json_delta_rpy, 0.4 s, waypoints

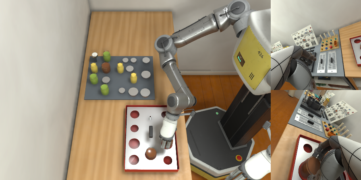R 537 166 82, 0 0 -100, 61 79 0, 47, tips 13 18 134, 26 80 135, 7 81 136, -12 47 60. L 384 449 362, 0 0 -100, -95 -30 0, 104, tips 9 10 133, 25 -112 135, 6 -113 135, -11 -113 131. Base. Camera 809 595 1268, -13 -54 -83, -97 24 0

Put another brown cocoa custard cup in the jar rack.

{"right": {"position": {"x": -0.5, "y": -0.2, "z": -21.6}, "rotation": {"roll": 0.1, "pitch": -0.1, "yaw": 0.0}, "grip": 0.31, "thumb": {"thumb_x": 0.5, "thumb_y": 22.0, "thumb_z": -4.2}, "index": {"index_x": -1.4, "index_y": -10.1, "index_z": -1.9}, "middle": {"middle_x": -0.4, "middle_y": -10.0, "middle_z": -3.5}, "ring": {"ring_x": 0.5, "ring_y": -0.6, "ring_z": 0.1}}, "left": {"position": {"x": 0.0, "y": 0.2, "z": -0.1}, "rotation": {"roll": 0.1, "pitch": 0.0, "yaw": 0.0}}}
